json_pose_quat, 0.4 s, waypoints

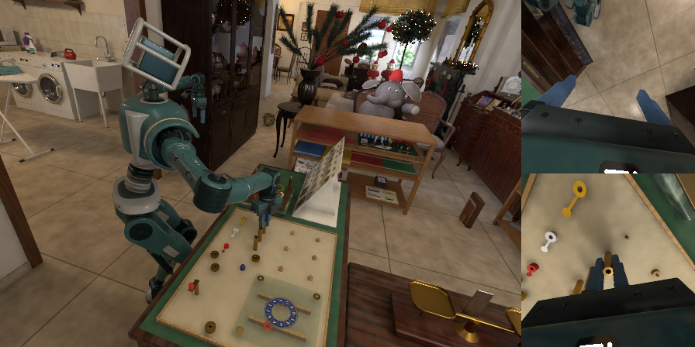R 337 -395 50, 1 1 -100, 98 18 1, 16. L 300 360 242, -1 0 -100, -9 100 0, 110. Base. Camera -107 -1097 714, 44 76 -47, 89 -46 9
{"right": {"position": [0.337, -0.395, 0.050], "rotation": [0.001, 0.640, 0.769, 0.004], "gripper": 0.016}, "left": {"position": [0.300, 0.360, 0.242], "rotation": [0.003, 0.044, -0.999, 0.001], "gripper": 0.110}, "base": [0.000, 0.000, 0.000]}

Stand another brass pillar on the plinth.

{"right": {"position": [0.337, -0.395, 0.058], "gripper": 0.000}}
